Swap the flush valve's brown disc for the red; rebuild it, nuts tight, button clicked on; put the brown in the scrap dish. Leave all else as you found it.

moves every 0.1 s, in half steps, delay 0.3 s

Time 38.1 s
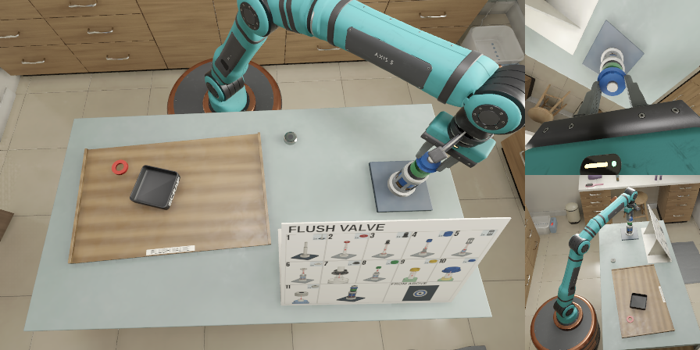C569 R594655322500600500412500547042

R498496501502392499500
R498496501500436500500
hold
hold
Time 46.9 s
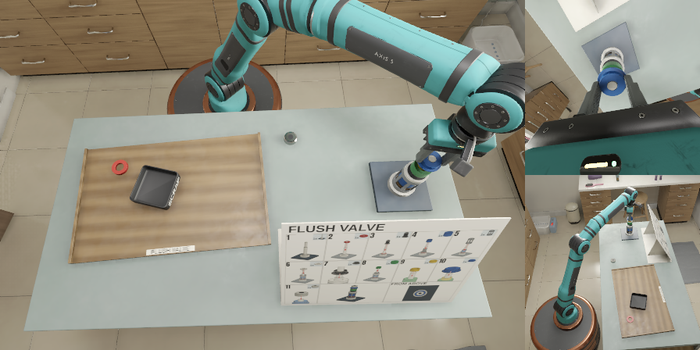C569 R594654322500600501400500502042

hold
hold
R497476502
R497454502
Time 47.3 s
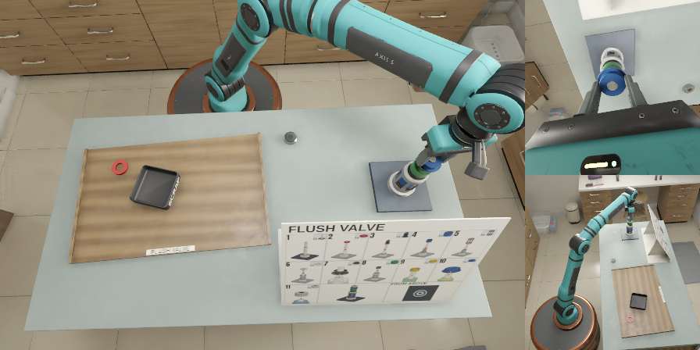C569 R594654322500600501401500487042

R492432510
R480430521500498500500
R459460548500494500500
R435502574500492500500
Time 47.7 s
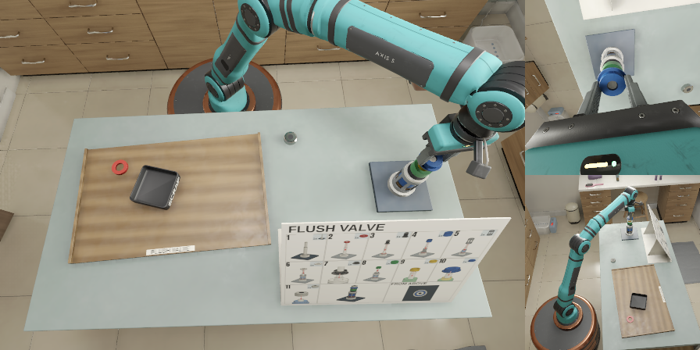C569 R594651322500600501401500487042

R420548592500490500500
R415584598500492500500
R417612595500492500500
R422628587500492500500
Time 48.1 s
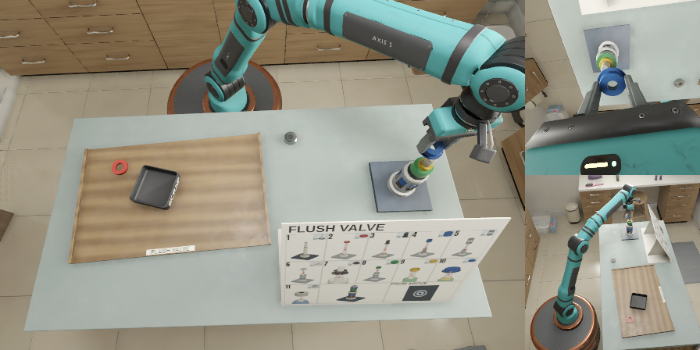C569 R588646329500600501401500484042

R431640579500492500500
R439646569
R451652555501494502500
R462650542
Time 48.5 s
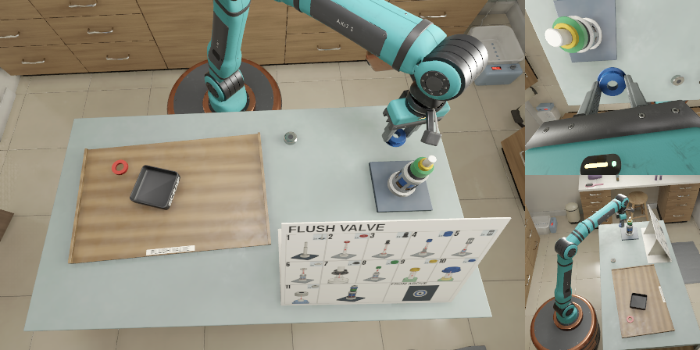C569 R575663343500600500402500480042

R476630526501496502500
R486602515
R492568507
R498542504
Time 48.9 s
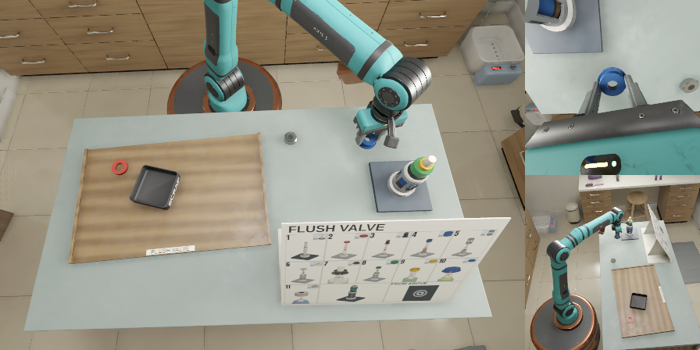C569 R568686351500600500403500477042

R498522501
hold
hold
hold
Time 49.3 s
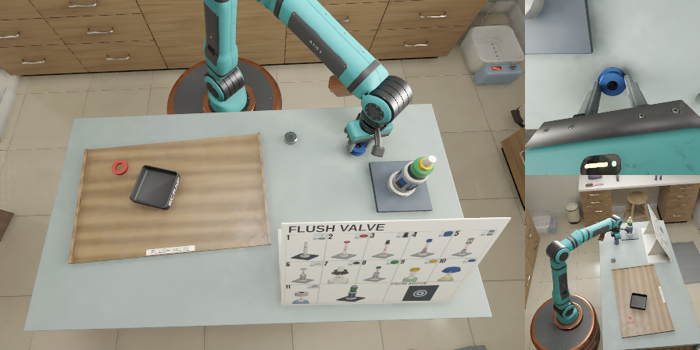C569 R567698353500600500403500476042

R498500501500500500519
hold
R498498501
hold
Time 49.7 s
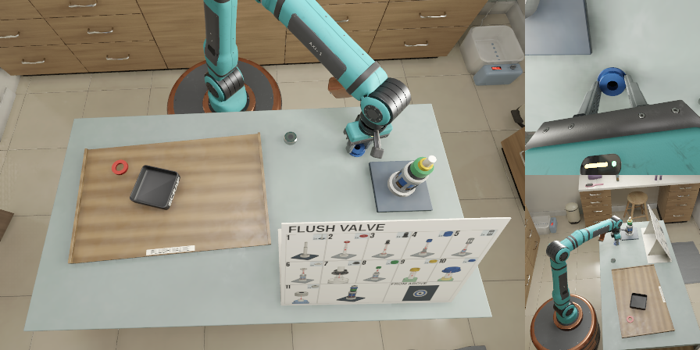C569 R567698353500600500403500476044

R498486501
R498466501
R502430499500508500504
R504390495500522500500
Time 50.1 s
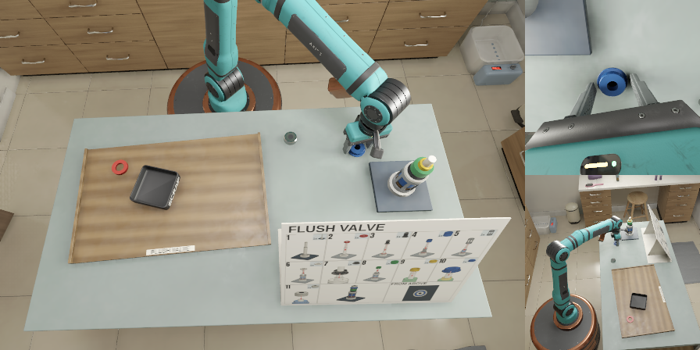C569 R567698353500600500403500476061

R514360485499538498500
R523344472500556500500
R537342457500570500500
R549346442500582500500
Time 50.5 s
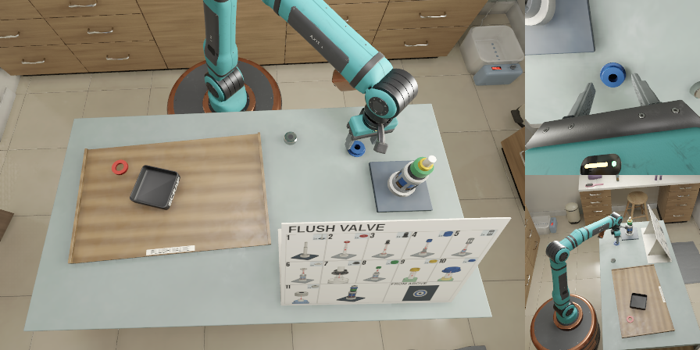C569 R568685352500600500401500484065

R560356429500594500500
R570366418500606500500
R578382409499618498500
R583400401497628499500
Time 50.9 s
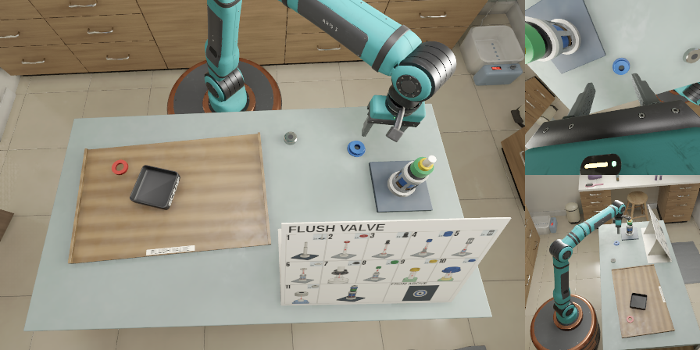C569 R575661344500600501403499524065

R579428406497628499500
R568464419498622501500
R549498442500598500500
R529526466499562498500
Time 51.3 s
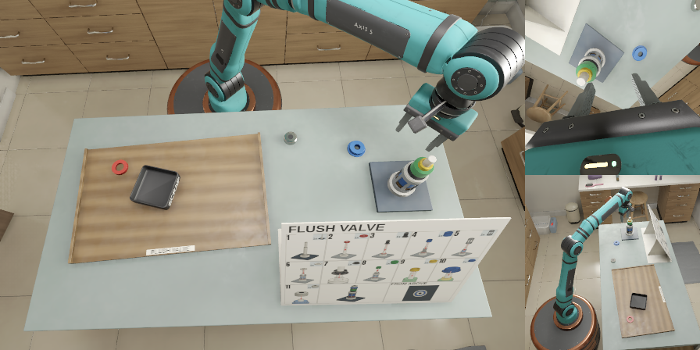C569 R587645330500600501437499578065

R512532486499532498500
R502524496
hold
hold
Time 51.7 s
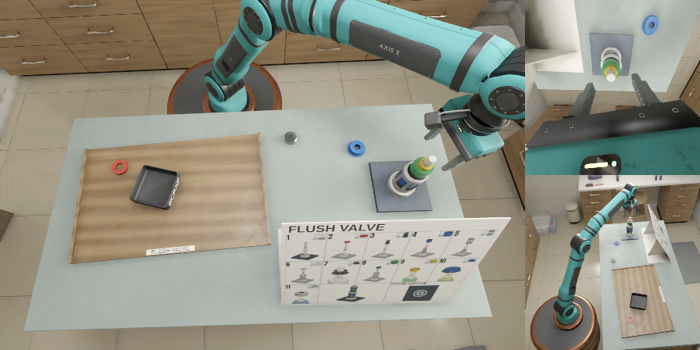C569 R593646322500600501475499597065

hold
hold
hold
hold
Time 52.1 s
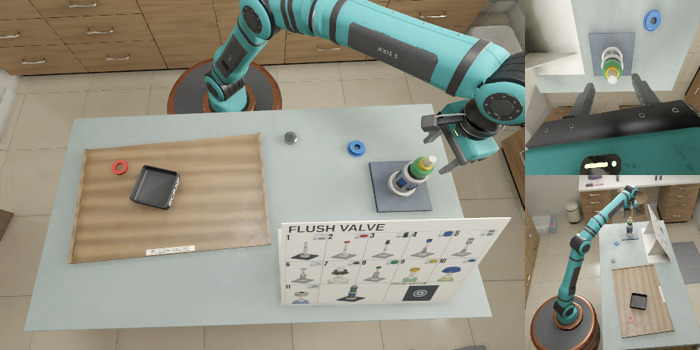C569 R594648322500600500476500597065

R498518501
R498540501
R498570501
R498586501
R497580502
R497562502
R498536501
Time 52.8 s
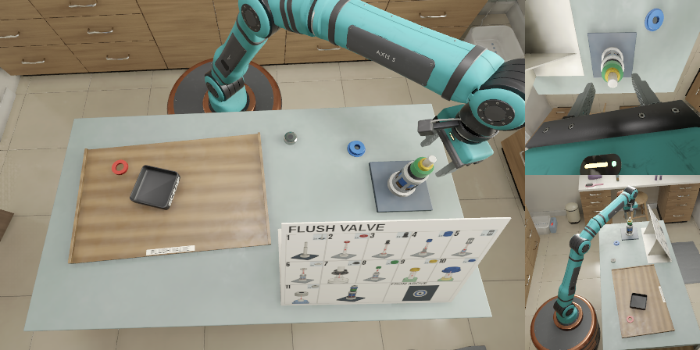C569 R594655322500600501476499597065

hold
hold
R498500501500498500468
hold
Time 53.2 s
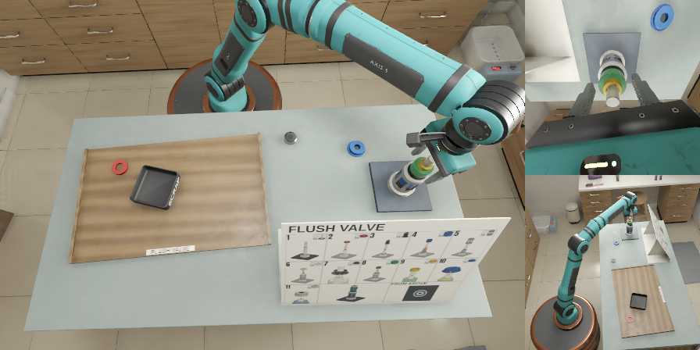C569 R594665322500600500476500597065

hold
hold
hold
hold
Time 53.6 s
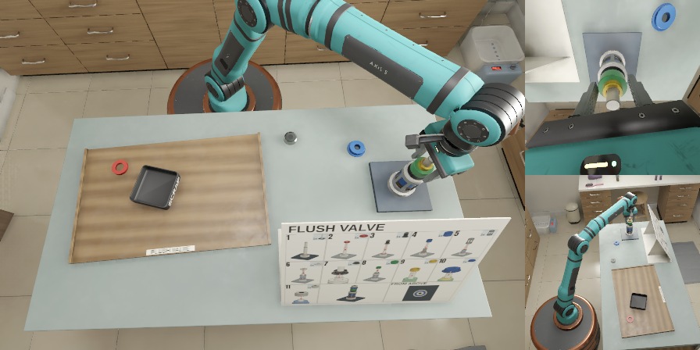C569 R594665322500600501476500597044

R498480501
R498462501
R498440501
R497430502
R497424502
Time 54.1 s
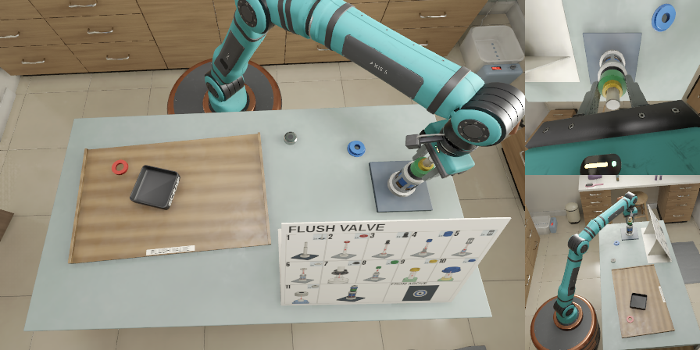C569 R594664322500600501476500597044

R497420502
R494418501500502500500
R483422503500506500500
R445446510500510500500
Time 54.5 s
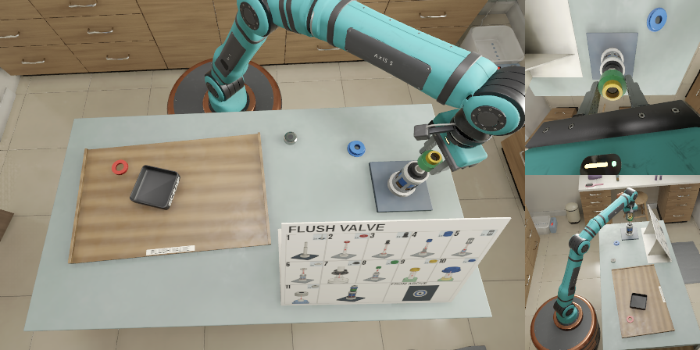C569 R594653322500600501476500597044

R403474517500516500500
R363504524498518501500
R340524529498520501500
R335544532500520500500
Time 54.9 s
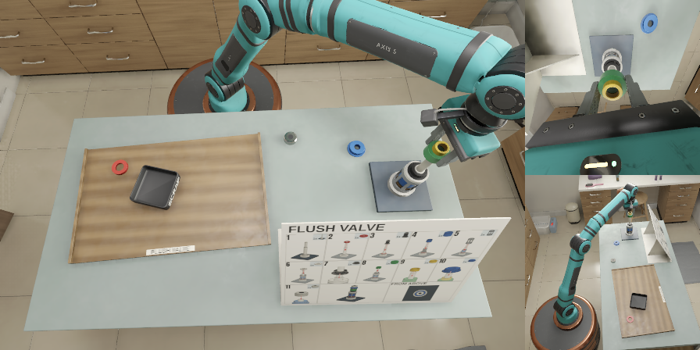C569 R588644323500600501480499598044

R334558530500520500500
R336570531500518500500
R339578532500518500500
R345588530498518501500
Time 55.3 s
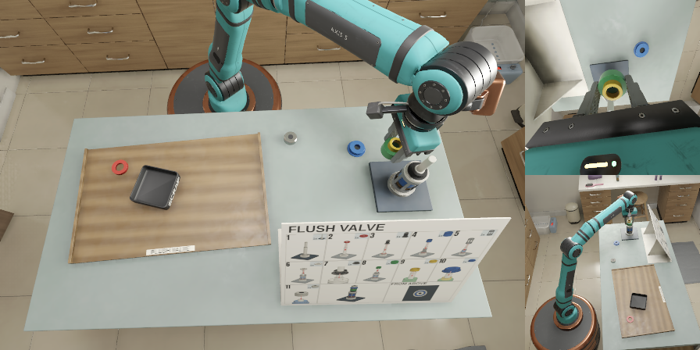C569 R564649327500600500490500600044

R352598529498518501500
R362612527498516501500
R376624526500516500500
R399638522500514500500
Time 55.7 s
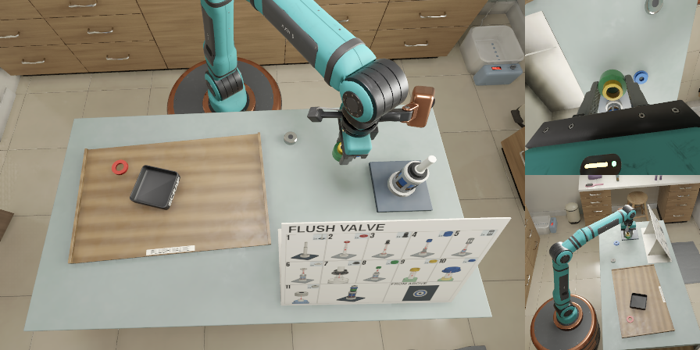C569 R540663331500600500500500600044

R421642517501512502500
R449628512501510502500
R472604508
R489570504
